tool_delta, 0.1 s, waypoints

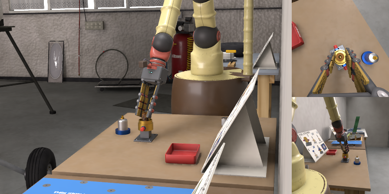R -15 423 1793, -27 90 -34, -78 1 63, 31. Camera 527, -1 20 98, 100 3 0

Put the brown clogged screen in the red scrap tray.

R500499500499500500469
